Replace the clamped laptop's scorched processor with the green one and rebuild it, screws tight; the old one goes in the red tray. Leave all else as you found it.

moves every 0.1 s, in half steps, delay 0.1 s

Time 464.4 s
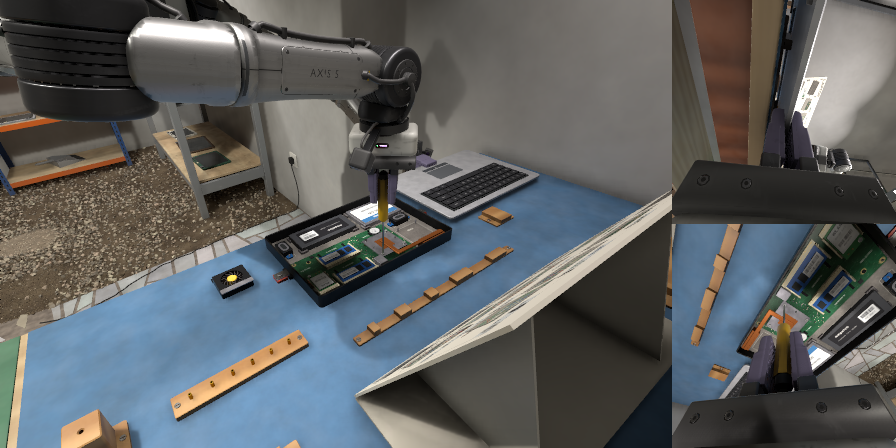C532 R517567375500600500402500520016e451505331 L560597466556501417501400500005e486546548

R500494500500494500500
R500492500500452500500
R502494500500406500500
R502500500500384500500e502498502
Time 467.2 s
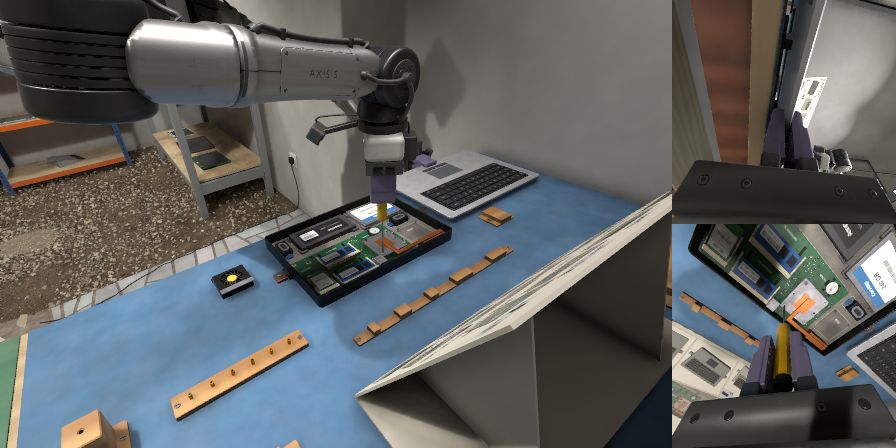C532 R517567375500600500513500599016e451504331 L559597466556501417501400500005e486546548

R500512502500626500500
R500512502500626498500
R500512502500626498500
R500512500500626500500e502504502
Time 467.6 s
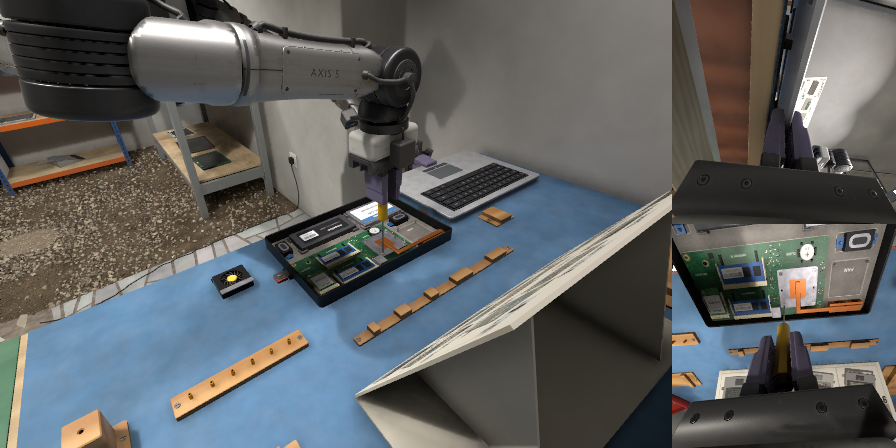C532 R517567375500600500584500554016e451505331 L559597466556501417501400500005e486546548

R500512500500626500500e502502502
R500512500500626500500e502504502
R498512502500626500500e502506502
R500512500500628500500e502506502
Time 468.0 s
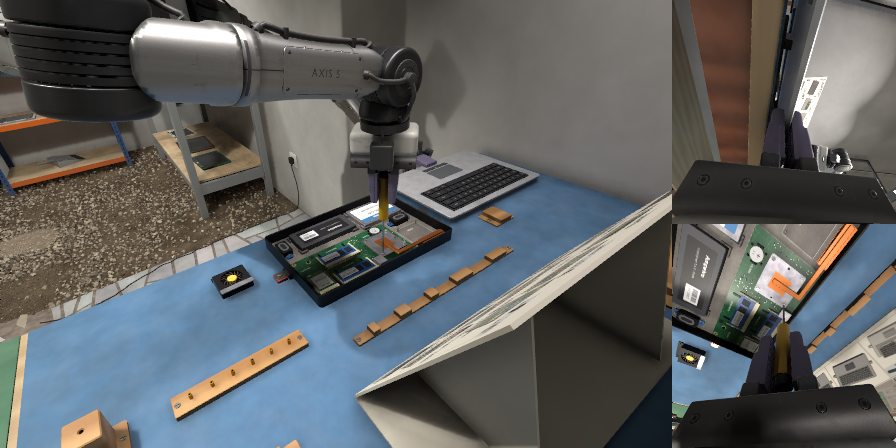C532 R518567375500600500595500469016e451505331 L560597466556501417501400500005e486546548

R500512500500628500500e502508502
R498512500500626498500e500510500
R498512500500626498500e498506498
R498512500500626498500e498506498
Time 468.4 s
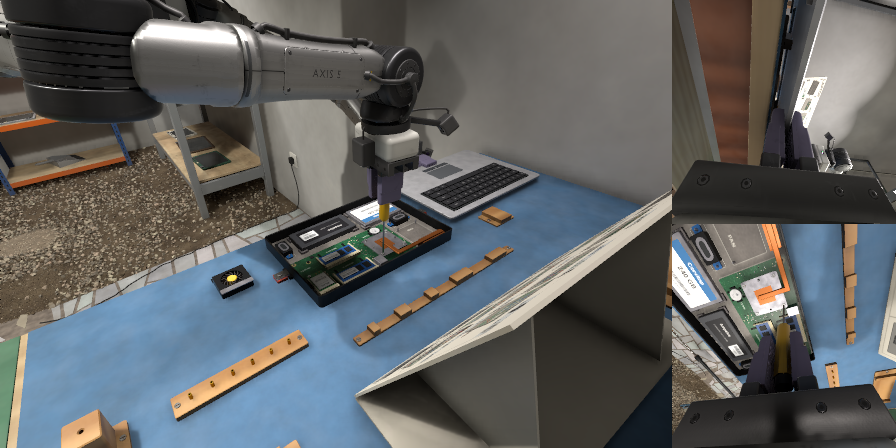C532 R518567375500600500534500406016e451505331 L560597466556501417501400500005e486546548

R500512500500618500500e502508502
R498512500500578500500
hold
hold
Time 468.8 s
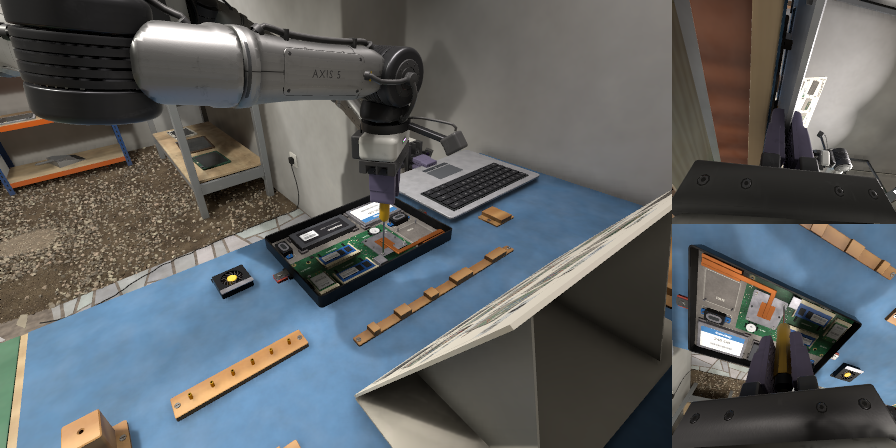C532 R518567375500600500459500409016e451505331 L560597466556501417501400500005e486546548

hold
R498498500
R498486502500496500500
R500482508500456500500
R505488516500414500500e506494508
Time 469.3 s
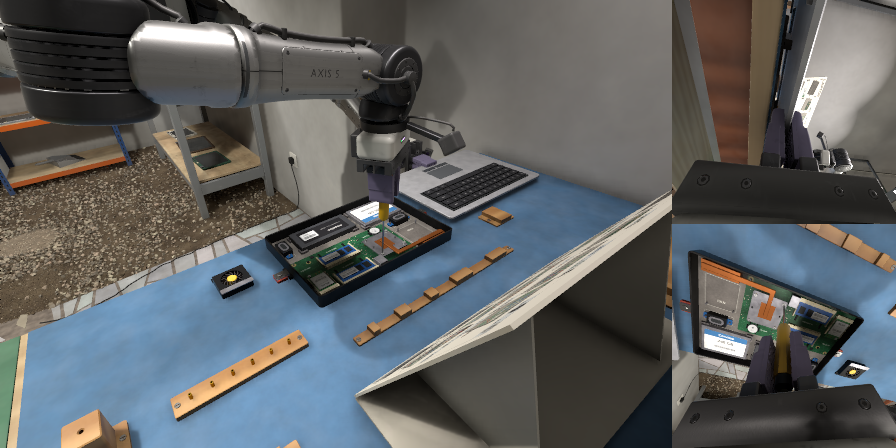C532 R518566375500600500460500409016e451505331 L559597466556501417501400500005e486546548

R505496520500392500500e511494511 Le496504500
R505500522500388500500e513494513
R503502522500388500500e513500513
R503498520500388500500e511500511
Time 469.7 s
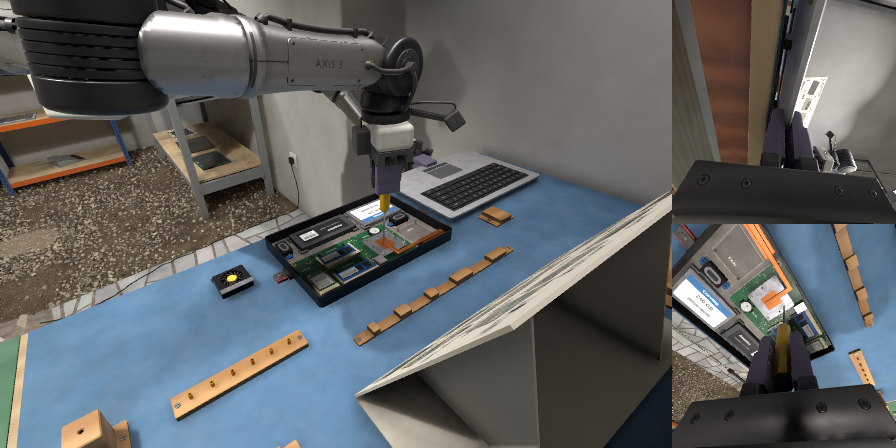C532 R519565379500600500529500404016e453504333 L560597466556501417500400500005e486547548

R503500520500388500500e511500511
R501500520500388500500e511500511
R501500520500388500500e504500508
R501500518500386498500e506500508
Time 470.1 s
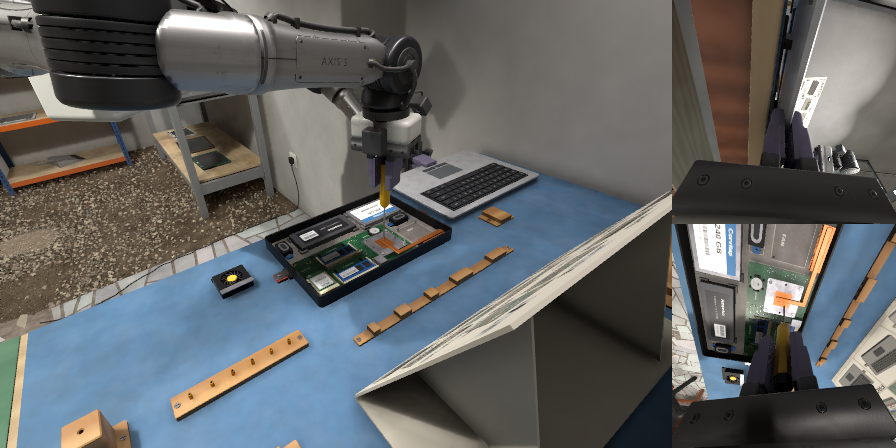C532 R519565383500600500589500455016e455504335 L559597466556501417501400500005e485547548

R503502518500388498500e511500511
R501504518500388500500e511504511
R501498518500388500500e509496510
R503500516500388500500 Le500498498
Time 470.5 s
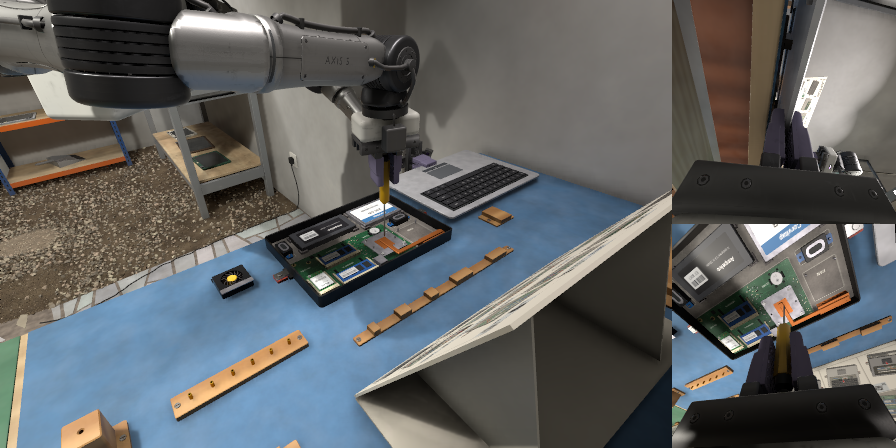C532 R519565387500600500594500535016e456504337 L559597466556501417501400500005e485547548

R503498516500388500500
R503500516500386500500
R503504516500386500500
R503500516500396500500
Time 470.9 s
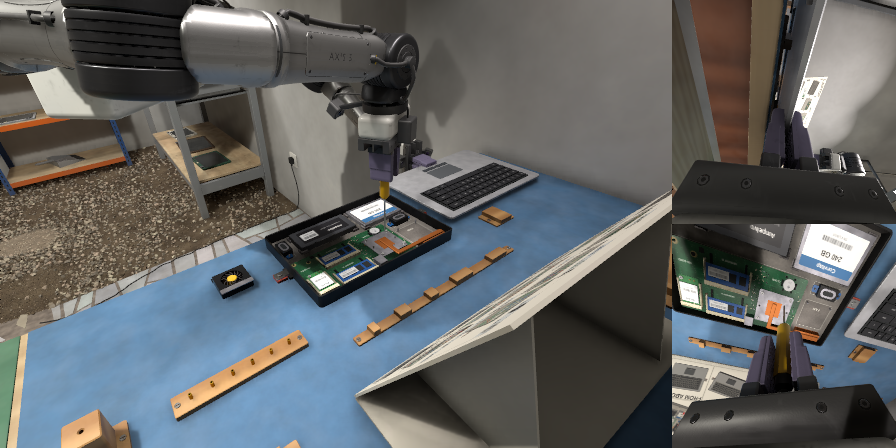C532 R520565390500600500538500592016e458504339 L559597466556501417501400500005e486546548

R503500510500434500500
R502500504500474500500
hold
hold
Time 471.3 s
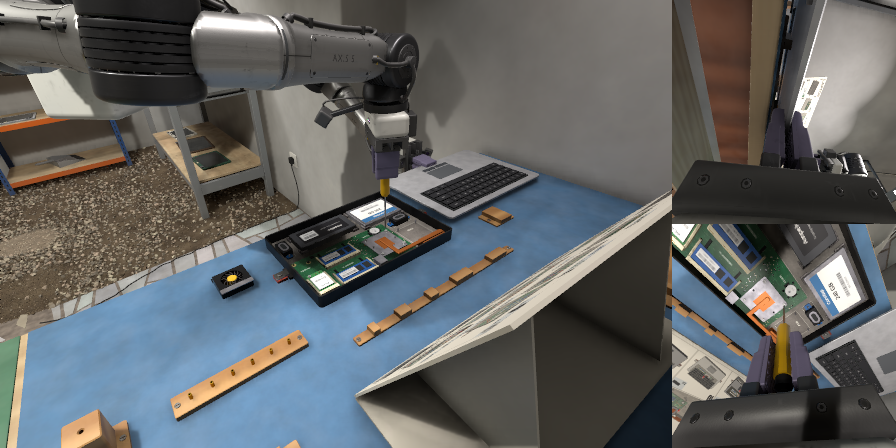C532 R520565392500600500489500599016e459505340 L559597466556501417501400500005e486546548

R500502498
R500504498
R500510498
R500514500500508500500
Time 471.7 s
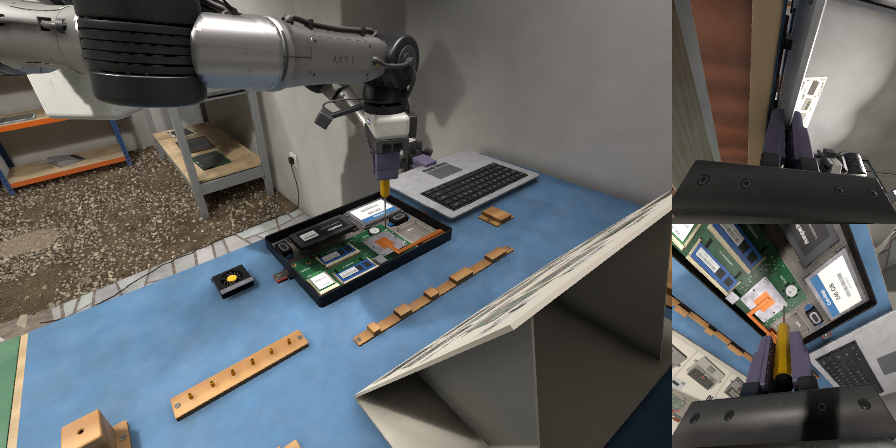C532 R520566392500600500489500599016e459505340 L559597466556501417501400500005e486546548

R500510502500548500500e502502502
R500508502500594500500e502500502 Le500500500
R500508502500618498500e500502500
R502508502500624498500e500506502
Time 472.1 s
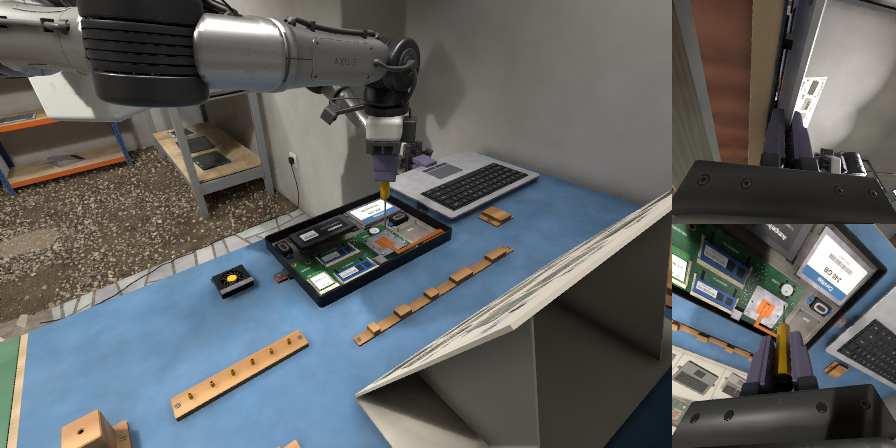C532 R520566392499600500533500594016e459505341 L559597466556501417501400500005e485547548

R502508502500624500500e502506502 Le500502498
R502508500498624498500e502504502
R502508500498624498500e500504500
R502508498498626498500e500504500
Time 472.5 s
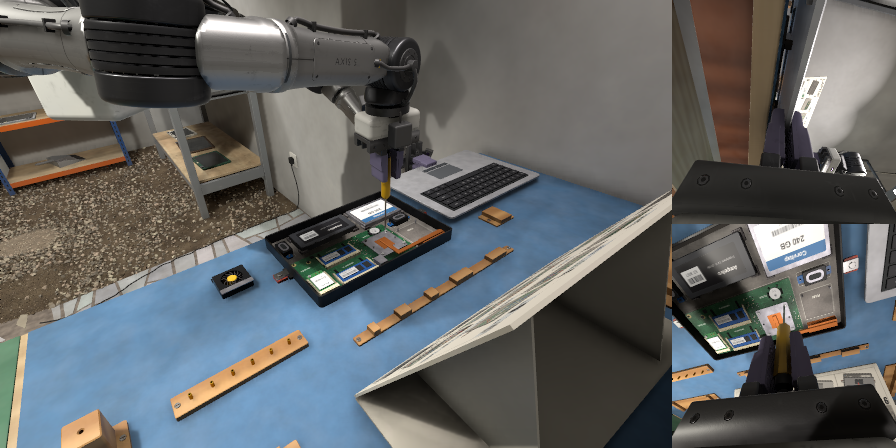C532 R521566393499600500594501534016e459505341 L560597466556500417500400500005e486547548

R502508498500626500500e500504502 Le500496498
R502508498498624500500e500508502
R500508498498624500500e500504502
R500508496498624500500e500506500
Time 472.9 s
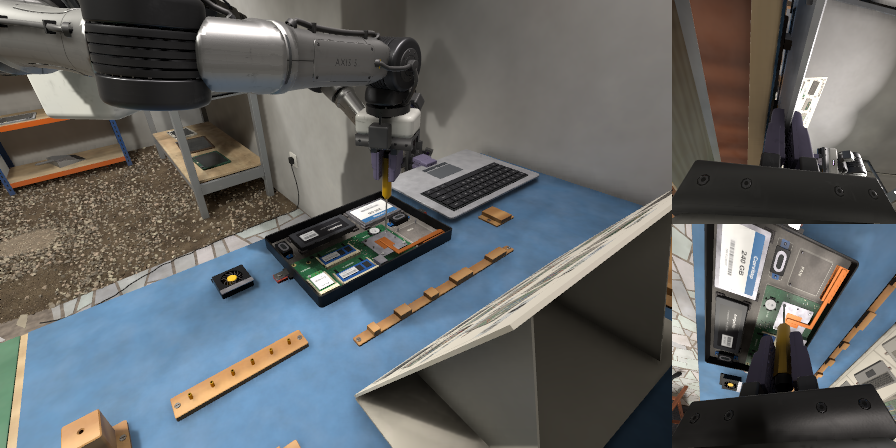C532 R521566393500600500585500448016e459506341 L560597466556501417501400499005e486546548

R500508496500624500500e500506500
R498508496500624500500e500506500
R498508496498624500500e500500500
R498508498498624502500e500502500
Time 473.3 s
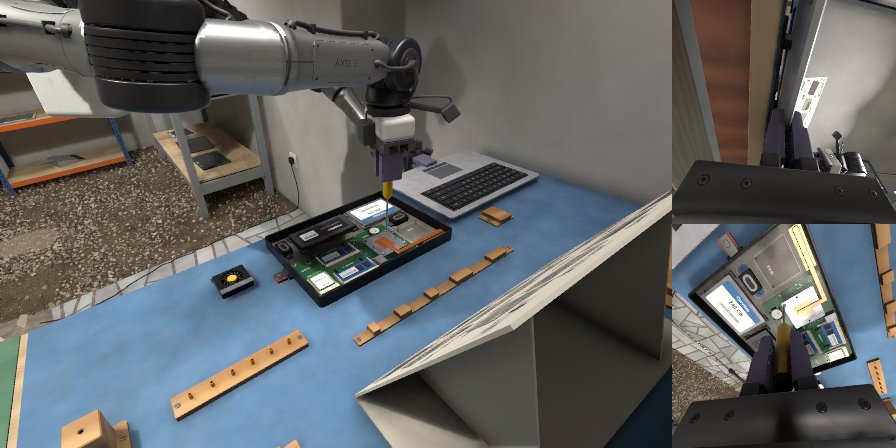C532 R522567392500600500501500400016e459506341 L560597466556501417501400500005e486546547

R498508498500626500500e500508500
R496508498500626500500e498508498
R496508498500624500500e498508498
R496508500500624502500e498506498
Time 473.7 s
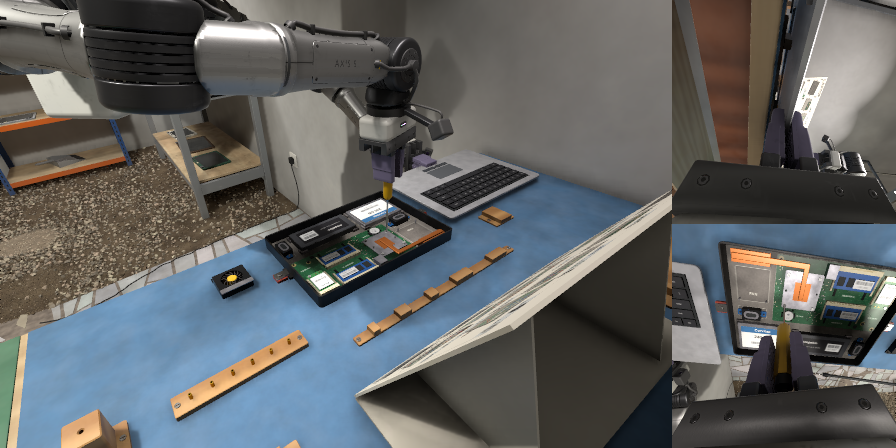C532 R521567392500600500430500429016e459506341 L559597466556501417501400500005e486546548

R496508500500624500500e498506498
R496508500500616500500e498504498
R496508500502574500500
R498508500502530500500
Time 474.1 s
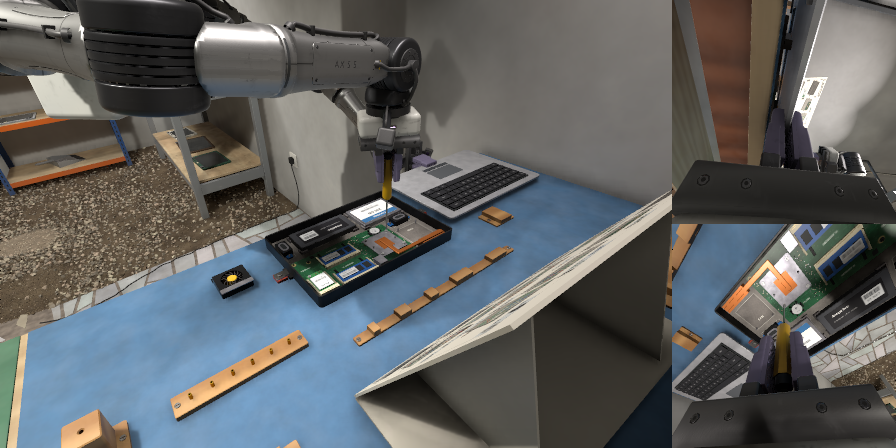C532 R521567392500600499400500504016e459507341 L560597466556501417501400500005e486546548

R498508502500506500500
hold
hold
R498500500
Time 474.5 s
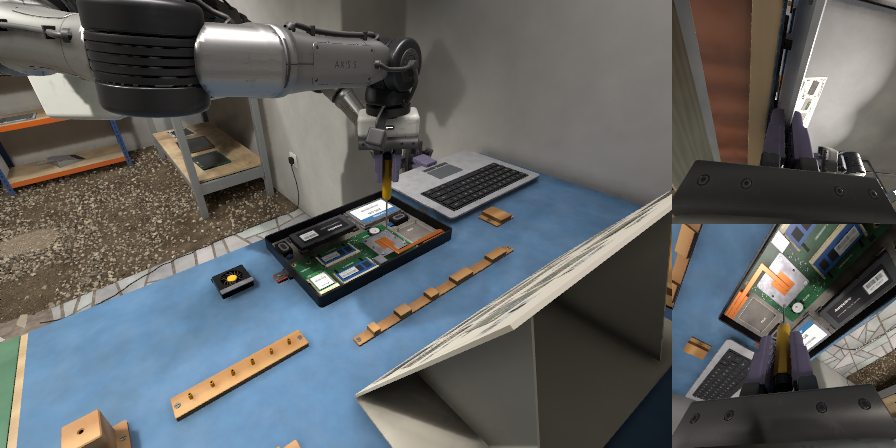C532 R521567392500600499400500510016e459507341 L560597466556501417501400500005e486546548

R498494500500492500500
R500494502500450500500
R502496502500406500500
R502498502500382500500e502492502
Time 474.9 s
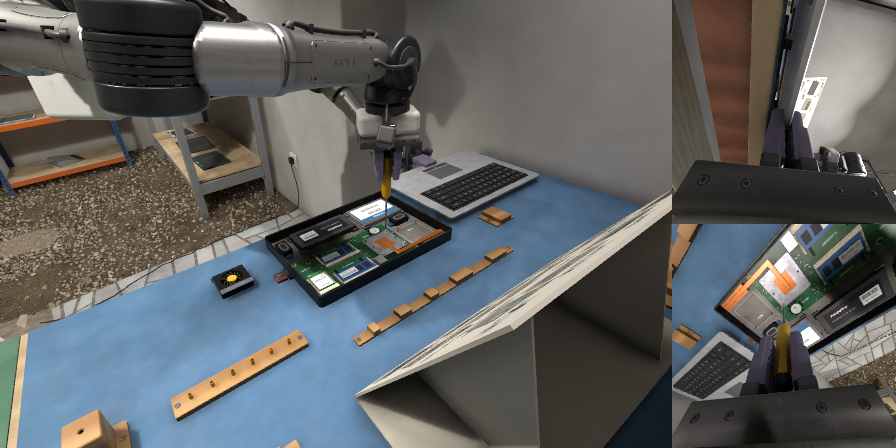C532 R521566392500600499401500485016e459507340 L559597466556501417501400500005e486546548

R502500500500378500500
R502500502500378500500
R502500502500378500500
R502498502500378500500e502492502
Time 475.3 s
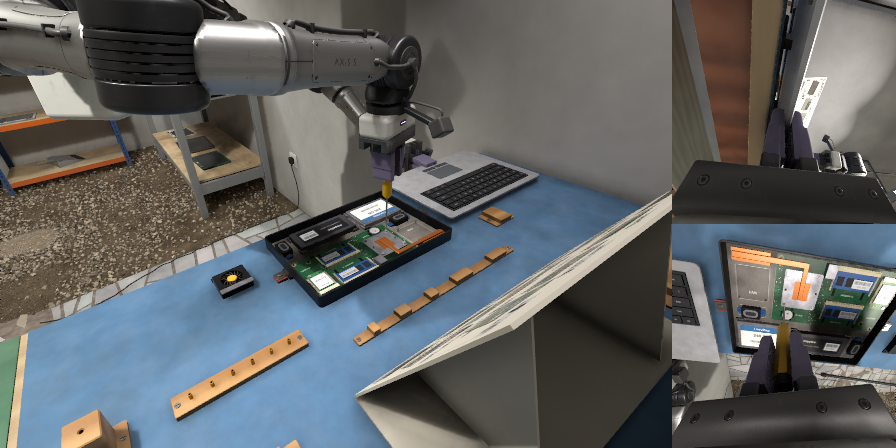C532 R521566392500600500448500414016e459506341 L559597466556501417501400500005e486546548

R502500502500378500500
R500500502500376500500
R498500502498376500500
R498500502498378500500e502494502
